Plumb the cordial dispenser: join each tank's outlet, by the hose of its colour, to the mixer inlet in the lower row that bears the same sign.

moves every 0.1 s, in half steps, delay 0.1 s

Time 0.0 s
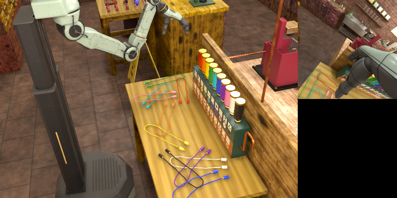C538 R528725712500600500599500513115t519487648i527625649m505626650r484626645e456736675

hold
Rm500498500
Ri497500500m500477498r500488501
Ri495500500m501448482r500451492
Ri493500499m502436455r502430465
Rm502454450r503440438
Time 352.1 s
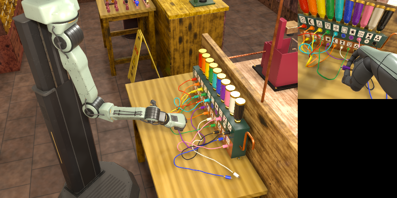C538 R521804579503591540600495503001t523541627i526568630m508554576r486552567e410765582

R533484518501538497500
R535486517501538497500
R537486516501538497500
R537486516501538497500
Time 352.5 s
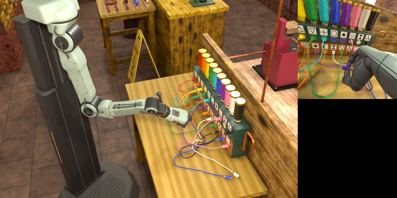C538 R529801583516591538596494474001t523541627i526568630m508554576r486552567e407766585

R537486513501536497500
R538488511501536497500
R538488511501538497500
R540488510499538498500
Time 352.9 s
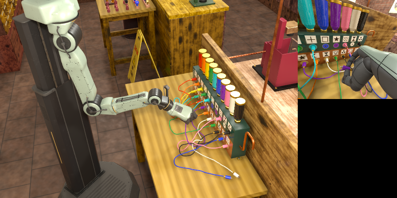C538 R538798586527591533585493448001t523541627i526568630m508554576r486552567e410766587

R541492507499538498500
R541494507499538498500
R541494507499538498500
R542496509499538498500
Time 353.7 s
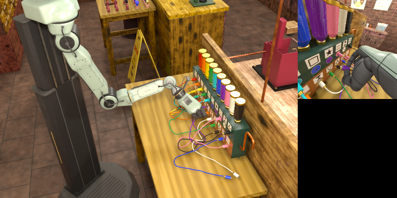C538 R557796589543589511542491410001t524541627i526568630m508554576r486552567e432760594

R535512510499536498500
R530512508497538499500
R522510506497532499500
R515506506499524498500
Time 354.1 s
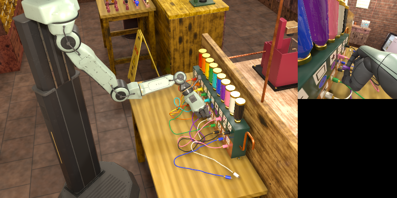C538 R565798590546589497515489402001t524541627i526568630m508554576r486552567e447752601

R508504502500514500500t504518491i503482489
R503500501501506502500t503514494i502486492m500501499
R500500500t502510496i501490494m500501498r500500499
R500500500t502507497i501492495m500501499
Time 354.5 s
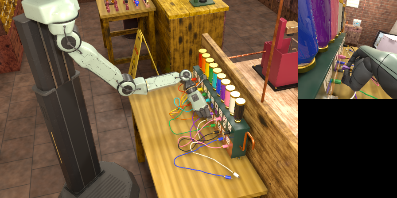C538 R567799590545589491503489401001t524541628i525568630m508554576r486552567e454747604

Ri500491495
Rr500500501
hold
hold
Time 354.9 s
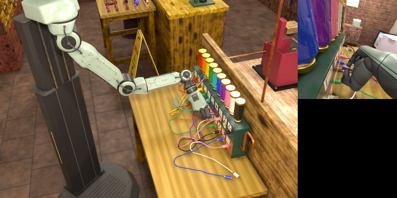C538 R567799590545589491503489401003t525540628i524569630m508555575r486552566e454747604

hold
R499498503500498500500
R499498503500492504500
R499498503498484508500
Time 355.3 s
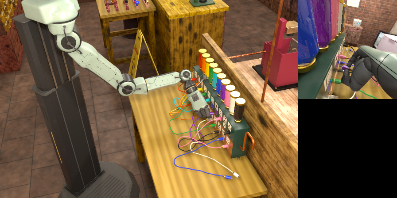C538 R567799591545589492504489401003t525540628i524569630m508555575r486552567e454747604

R500496500499482510500t500508497m500499501
R500496500500484509500
R500498500500490504500
hold
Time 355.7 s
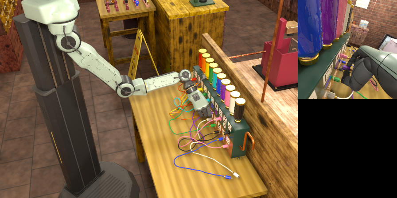C538 R567799591539592496517489402002t525540628i524569630m508554575r486552567e452749602

hold
R507502501501494502500
R514502504500488504500
R514502504
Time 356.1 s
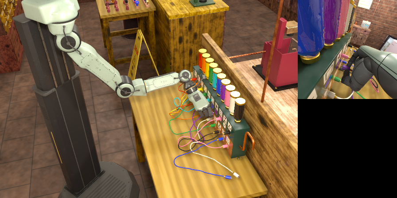C538 R568799591538592498521489403002t525540628i524569630m508554575r486552567e452749602

R510500501500498500500
R508498502
R508498502
R505500502501502497500
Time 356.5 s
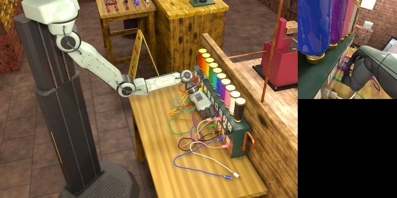C538 R570799592538593499523489403002t525540628i524569630m508554575r486552567e454748602

R505500502501504497500
R506500503501504497500t501510496i502489494
R507498505501504497500t502512495i503487493
R508500507501504497500t503514494i503485491
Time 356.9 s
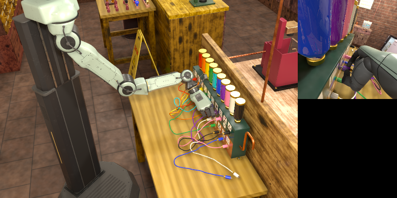C538 R571799592540592498520489403002t523540627i524569630m508554575r486552567e455747602

R510500506501502497500t503516493i503483490
R514498508501502497500t504518492i502481488
R518498511501502497500t504519491i501480487
R518498511501502497500i503481488
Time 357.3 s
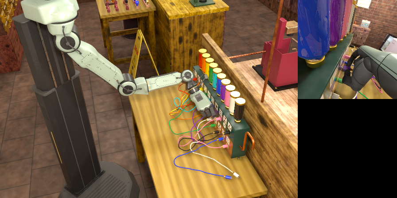C538 R571799592541591498517490402001t522541627i525569630m508554575r486552567e455746602

R517500509i504481489
R517498509499500498500
R519498510
R519498510500500500500t503518491
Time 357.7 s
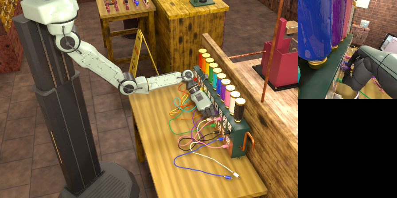C538 R572799592543590497516489402001t522542627i524569630m508554575r486552567e456745603

hold
R517500509
hold
hold
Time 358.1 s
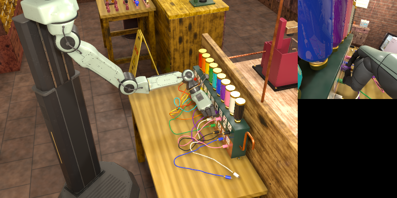C538 R573799593543590497515490402000t521542627i524569630m508554575r486552567e457745603

hold
R508498509
hold
R512498509
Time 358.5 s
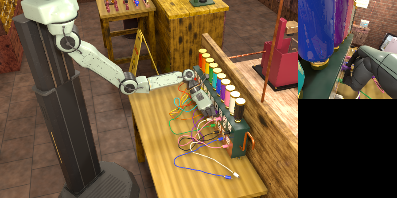C538 R573799593543590497515490402001t522542627i524569630m508554575r486552567e457745603

R517498509
R518498511
hold
hold
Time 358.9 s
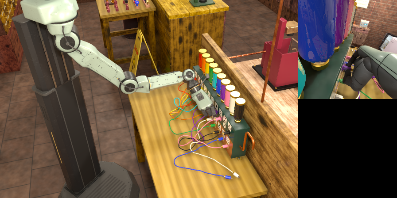C538 R573799593543590497515490402000t521542627i524569630m508554575r486552567e458744604

R509500509
R503500505
R497500502
R493500499
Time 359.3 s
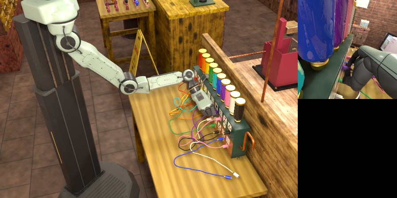C538 R573799593543590497515490402001t522542627i524569630m508554575r486552567e457745603

R492500498
hold
hold
R496500500t501514493i503485492
R497500499t500505498i501494498
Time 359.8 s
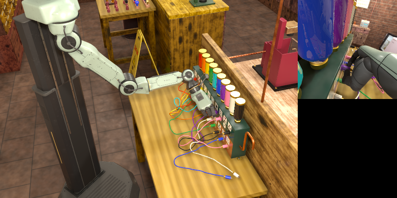C538 R573799593543590497516490402001t523541627i524569630m508554575r486552567e456746603

Rt500499500i500499500
Ri500500499
Rt500500499i500501499
Rt500500499
Rt500498500i500503500
Rt500495500i499507500m500499504r500498503
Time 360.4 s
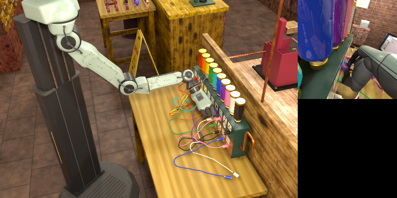C538 R573799593542590497516490402004t523539628i524571630m508554575r486552567e456746603

Rt499494502i499508500m500499507r500499506
Rt499497501i499504500m500501508r500499506
R497492499t500501500m500500507r500499507
R487474498t500502500i500499500m500500506r500499505
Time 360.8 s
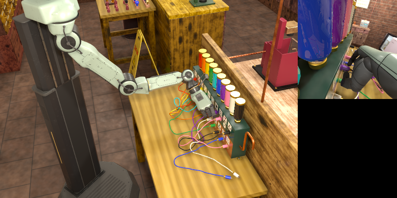C538 R572799592542590497516490402013t523533629i523578630m508553582r486551572e456746603

R478456485t500499500i500501500m500499505r500498505
R473450465500504500500t500499500
R476454440503508501500r500499502
R481462421503508501500m500500501
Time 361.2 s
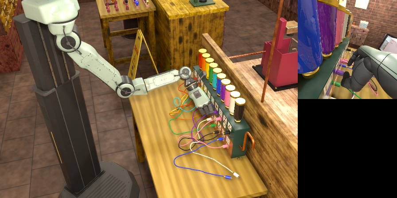C538 R568791589543590497515490402013t522534629i523579630m508553589r486549579e452749601

R489470407503510501500
R496476403504512500500
R506480405503510498500
R512484404502510499500
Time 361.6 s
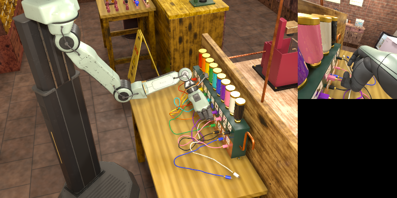C538 R566784569542591497507493401013t523534628i523579630m508552589r486549579e451750593

R517486403502512499500
R520488404502512499500
R520490404502510499500
R520490404502510499500
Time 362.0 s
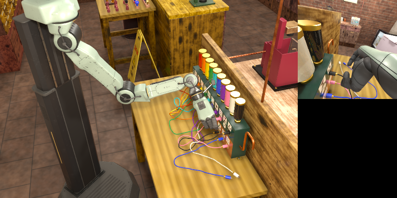C538 R569781548542590495499495400013t523534628i523579630m508552589r486549579e456747585

R520488404502512499500
R521488403503512498500
R520494409503510498500
R516498418502510499500
